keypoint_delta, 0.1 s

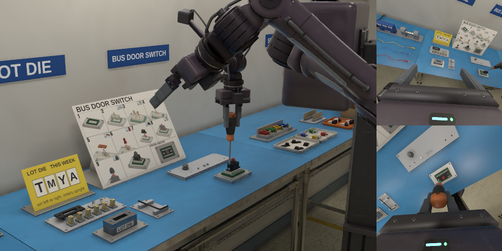R 150 405 1519, -1 100 0, 92 1 38, 31. L -29 182 940, -55 64 53, 59 -16 79, 110. Base. Camera 1510, 0 26 97, 100 0 0

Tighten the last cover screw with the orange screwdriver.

R496500501509501524497500475 L500500500501500500500500500 B500500500
